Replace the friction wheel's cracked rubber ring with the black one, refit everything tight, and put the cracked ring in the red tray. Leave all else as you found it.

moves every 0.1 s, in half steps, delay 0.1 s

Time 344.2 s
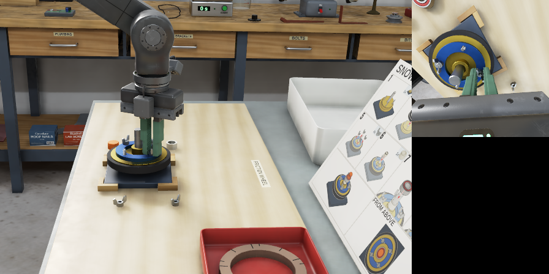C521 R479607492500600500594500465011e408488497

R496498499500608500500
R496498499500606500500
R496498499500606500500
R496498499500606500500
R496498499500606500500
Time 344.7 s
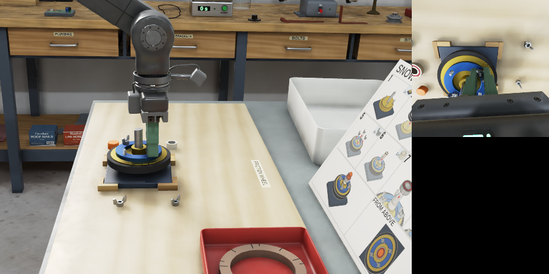C521 R479607492500600500511500401011e408488497

R496498499500606500500
R496498501500608500500
R496498501500608500500
R496498501500606500500
R496498501500606500500
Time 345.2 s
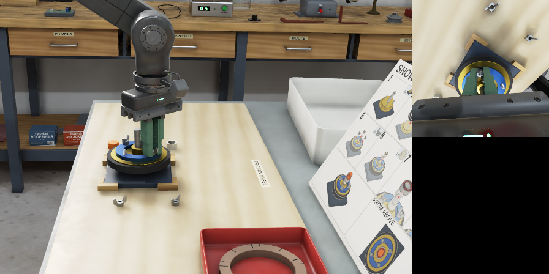C521 R479607492500600500428500430011e408488497

R498498502500608500500
R498498502500606500500
R498498502500592500500
R498498502500578500500
R498498502500572500500
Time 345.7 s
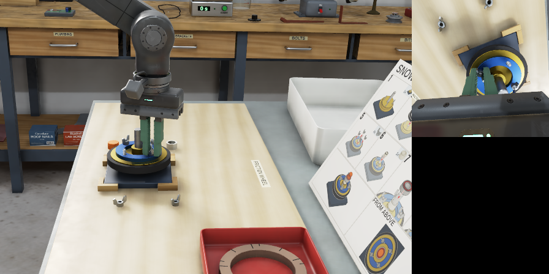C521 R479607492500600500403500524011e408489497

R498498502500572500500
R498498502500572498500
R498498502500568498500
R498498502500544500500
hold
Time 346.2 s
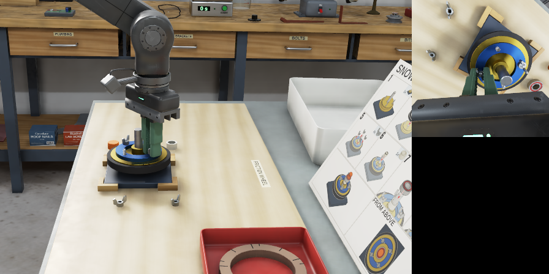C521 R479607492500600500435500576011e408488497

hold
hold
R498498502500502500510
R498498502500502500509
hold
hold
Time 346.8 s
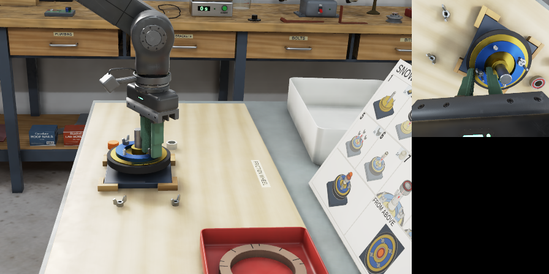C521 R479607492500600500437500578021e408489497

hold
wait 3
R498490500
R498480500
R498474500
R498472500
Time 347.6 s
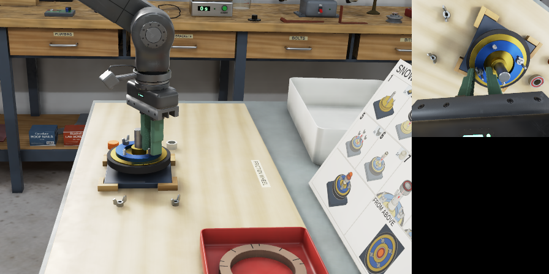C521 R479605492500600500437500578020e407488497

R498458498500498500500
R497444495500488500500
R492450488500456500500
R490468480500426500500
R489486475502410500500
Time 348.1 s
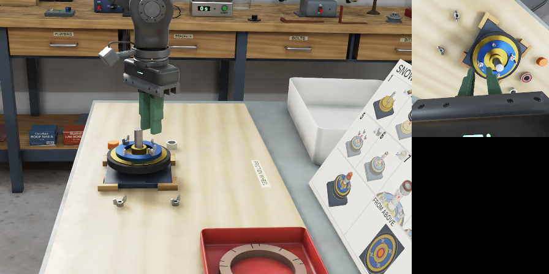C521 R478594491500600500426500568020e401484495

R487494475502406500500
R487498473500406500500
R487498473500406500500
R487500475500406500500
R487500475500406500500
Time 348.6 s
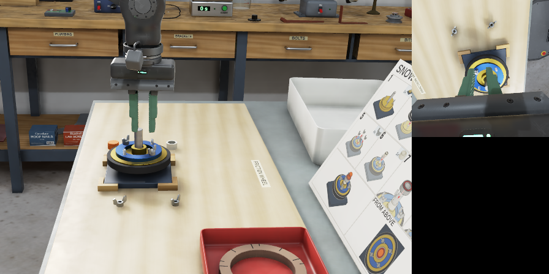C521 R476592484500600500401500487020e398483492

R487498475500404500500
R487498475500404500500
R487498475500406500500
R487500475500406500500
R487500475500406500500
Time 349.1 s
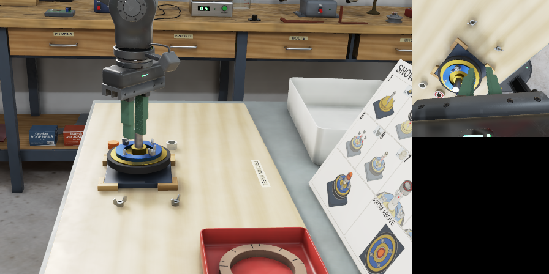C521 R473592477499600500448500414020e397482490

R487500473498406500500
R487500473498406498500
R487504475500406500500
R487512475500406500500
R489526475500406500500
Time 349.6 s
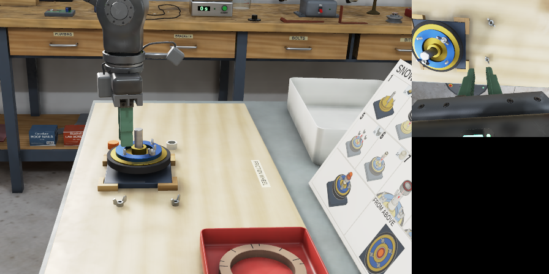C521 R470592469500600500534500406020e395482487

R490550480500418500500
R491572484500436500500
R494574491500464500500
R496560497498488500500
R498534500
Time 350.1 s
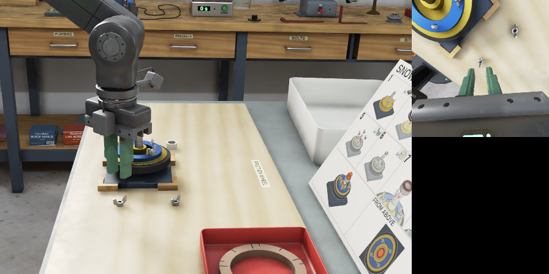C521 R468607464500600500584501446020e403485485

hold
hold
hold
R498516502
R498532502
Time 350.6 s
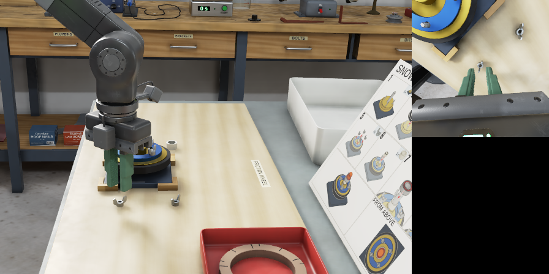C521 R467612464500600499585500447020e406487485

R500538500
R500534500502502498500
R498522500
R498508500
hold
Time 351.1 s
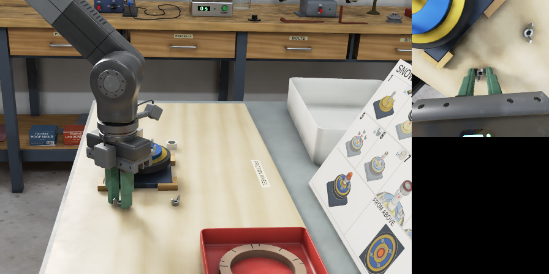C521 R468620464500600500584500446020e412490484

hold
R498498502498500500480
hold
R498498502500500500500
hold
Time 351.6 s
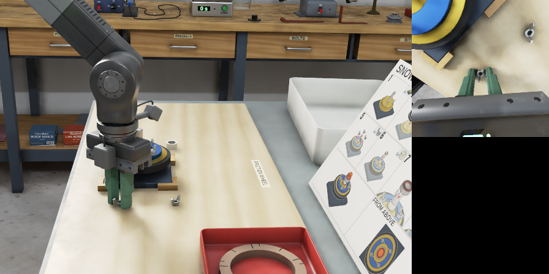C521 R468620464500600500584500446017e412490485

hold
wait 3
R498488500
R498478500
R498474500
R500472500
